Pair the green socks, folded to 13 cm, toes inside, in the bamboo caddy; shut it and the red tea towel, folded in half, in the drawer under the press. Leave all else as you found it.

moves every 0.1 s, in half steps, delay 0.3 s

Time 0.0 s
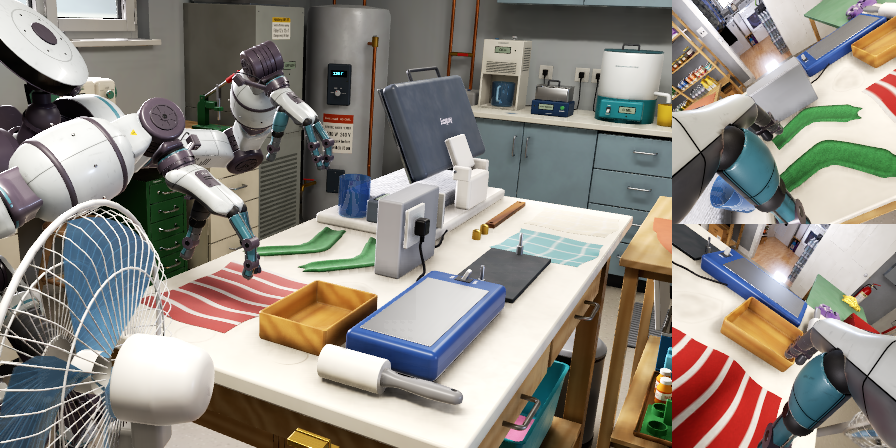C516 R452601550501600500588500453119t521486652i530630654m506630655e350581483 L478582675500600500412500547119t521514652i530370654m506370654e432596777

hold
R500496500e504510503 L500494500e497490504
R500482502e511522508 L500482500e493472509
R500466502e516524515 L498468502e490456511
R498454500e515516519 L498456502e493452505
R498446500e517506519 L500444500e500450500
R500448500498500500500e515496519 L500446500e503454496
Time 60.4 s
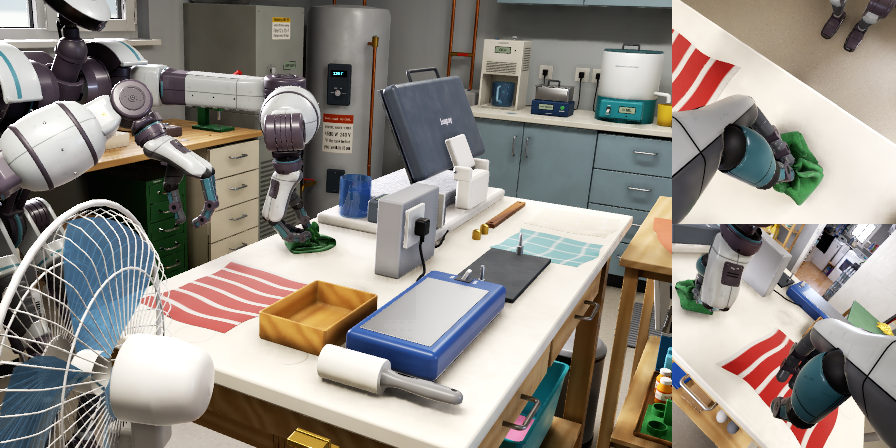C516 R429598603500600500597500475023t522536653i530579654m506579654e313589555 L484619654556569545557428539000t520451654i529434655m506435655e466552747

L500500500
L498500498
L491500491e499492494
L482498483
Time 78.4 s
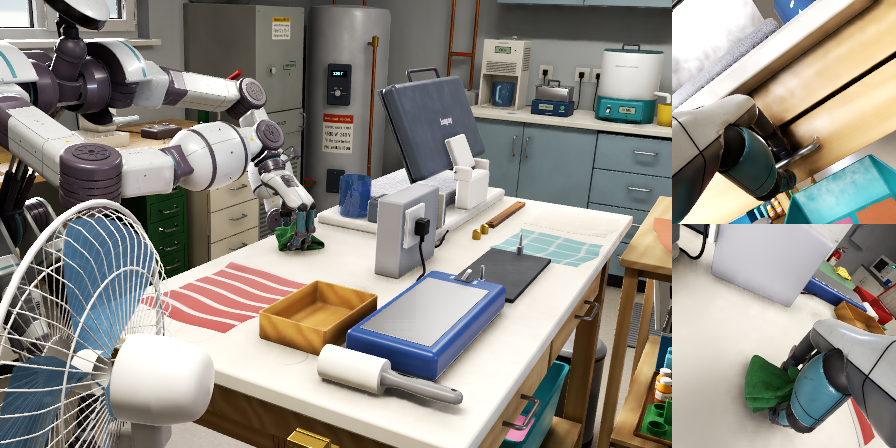C516 R481625652501600500563499422019t521527654i530572655m506561655e385578589 L513671759565567463442575533011t522459653i530429655m506427654e426567848

Rt500514499i500493499 Lt500496500i500499500
Rt500515498i500494499 Lt500496500m500499499
R503516494t500516498 L500502500t500496500
R503506494t501513498 L482500509t500497499i500504499m500503499
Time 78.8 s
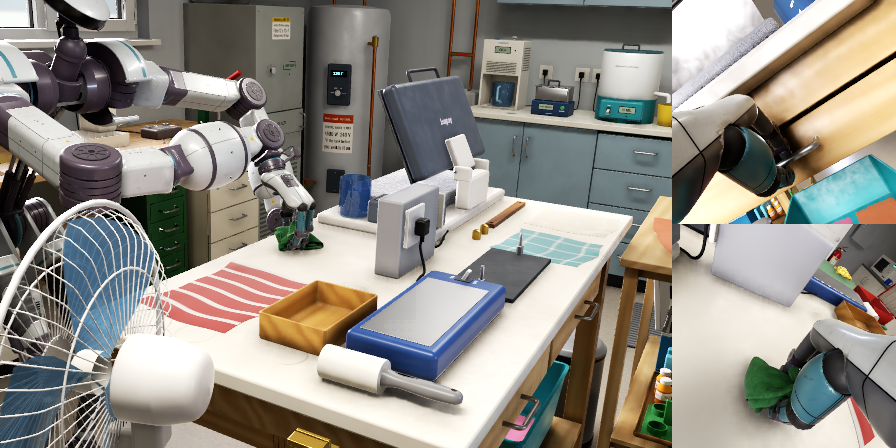C516 R481625652501600500563500422014t521530655i530566655m506561655e385578589 L513671759565567463442575533004t521454653i530429654m506430655e426567848

R503494494t501518496i500493497m500497498 L462500523t502487495i499511497m500506498
R501480496t502523494i499489496m501494497 L442500534t503477490i499519493m501511495
R498468500t502524494i499487495m501493497 L431500538t503475489i499520492m501511495
R498464502 L427498541t503475489m501511495
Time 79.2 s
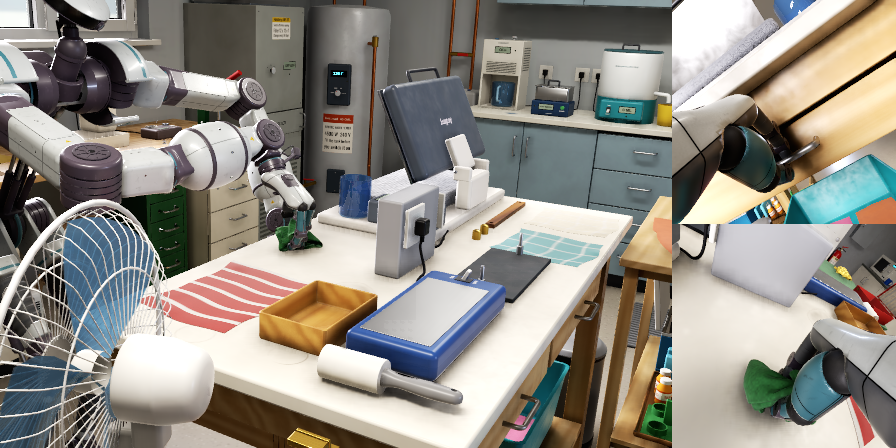C516 R481625651500600500562500422008t520534655i530564655m506562655e385578589 L512672760565567463442574533004t521451653i530427655m506427655e425567849

R498466502 L429496542
R500468500 L429496540m500507497
R500472498e504480499 L429496540
R498482498 L427494541
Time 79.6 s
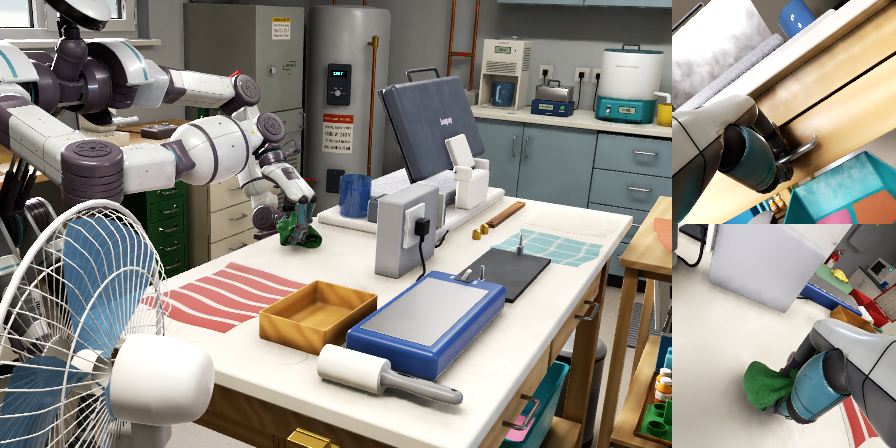C516 R482620651501600499562498422006t520537655i530563655m506562655e385575589 L499672767565567464442574533000t522448652i529432654m506432653e418564855

L427494539
L431496538
L436496535
R500500500 L447496528
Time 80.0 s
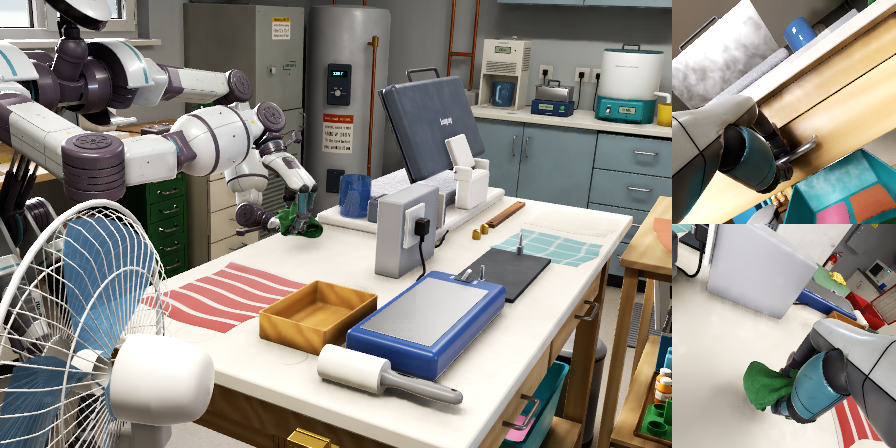C516 R482614651501600498562498422006t520537655i530563655m506562655e386572589 L486672774565567464442574532000t521448652i529432654m506433654e411561861

L460494522
L467496517
L472496514
L480494509
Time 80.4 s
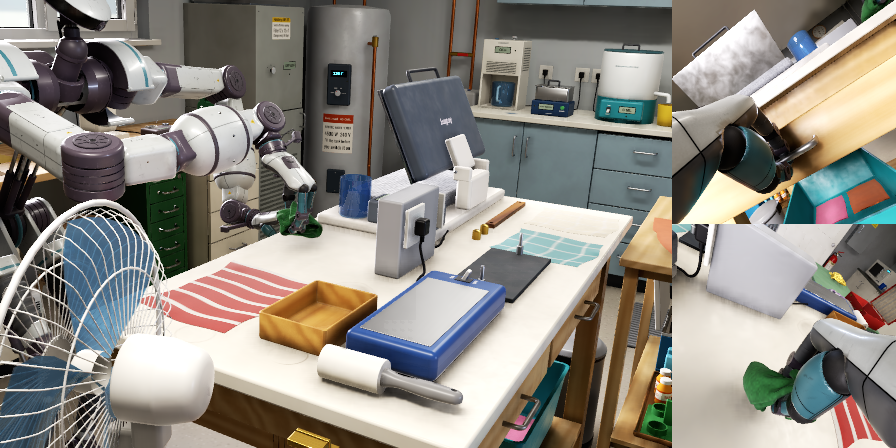C516 R482614651501600498562498422006t520537655i530563655m506562655e386572589 L472672783565567463442574532000t521448652i529432654m506433653e406557864

hold
hold
hold
R501488478 Lt502487495i500509496m500503498
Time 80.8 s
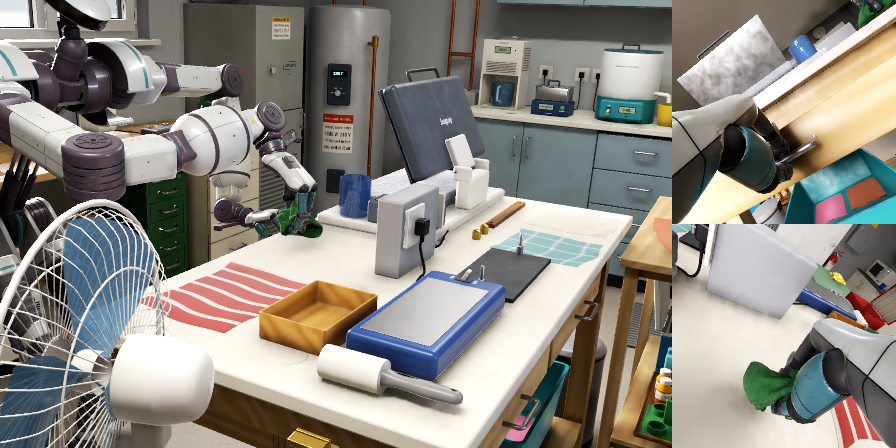C516 R482614651501600498562498422006t520537655i530563655m506562655e386572589 L467672786565567463442574532000t521448652i529433654m506433653e404556865

R503474456 Lt500499500i500501500m500501500
R506464436 Lt500501500i500499500m500499500
R507462428e477472468 L496496499
R510462423 Lt500499499i500499499m500499499
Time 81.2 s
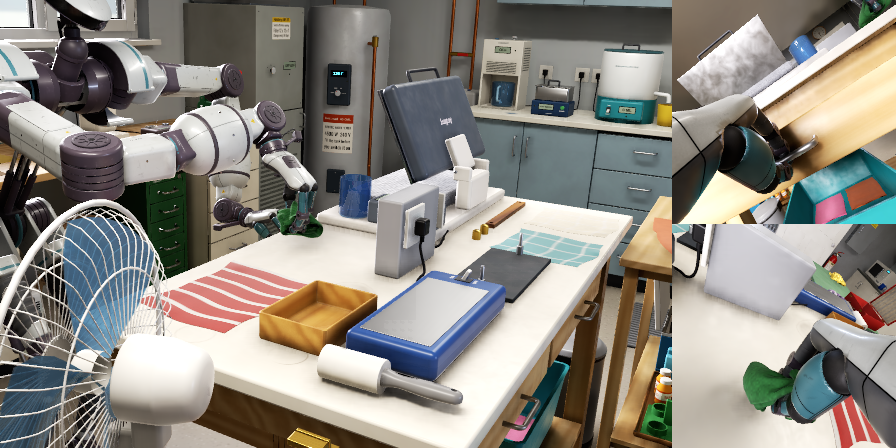C516 R482613648501600498562498422006t520537655i530563655m506562655e385572588 L467672786565567463442575532000t521449652i529432654m506433653e404556865

R510464423500498500500 L498500502t501499499i500499500m500499500
R511468417500494500500 Lt501502499i500496500m500496499
R512472409500492498500e459480461 Lt501509500i500490501m500490500
R513478401500488498500e457480461 Lt500514500i500487500m500488499
